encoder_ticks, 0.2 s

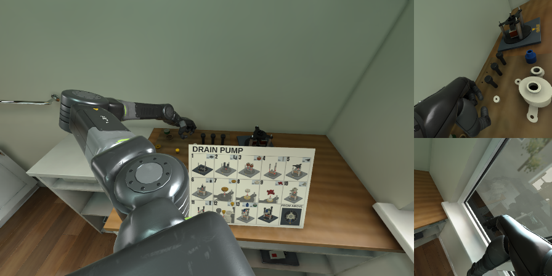R joints 107 49 -65 108 -100 103 -125, 441 -211 1308, 0 0 -100, 100 0 0, 96, tips 15 -12 123, 21 106 124, 4 106 125, -13 107 122, -28 104 102. L joints 86 114 -116 83 113 -24 -24, 214 717 925, 2 0 -100, -93 -38 -2, 7, tips 18 -31 107, 18 -62 108, 6 -43 74, -10 -40 66, -22 -39 59. Torso joints 383. Base. Head 65 41. Camera 26 79 1484, 32 69 -65, 91 -42 0
3267,2605,1306,3274,914,3218,625,96,15,-12,123,21,106,124,4,106,125,-13,107,122,-28,104,102,3031,3342,728,2990,3329,1770,1779,7,18,-31,107,18,-62,108,6,-43,74,-10,-40,66,-22,-39,59,383,0,0,2048,2789,2512

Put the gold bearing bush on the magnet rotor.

3268,2605,1304,3274,915,3217,625,96,15,-12,123,21,106,124,4,106,125,-13,107,122,-28,104,102,3123,3403,672,2935,3384,1719,1642,6,18,-31,106,18,-62,108,6,-44,74,-10,-40,66,-22,-39,59,384,0,0,2048,2788,2512
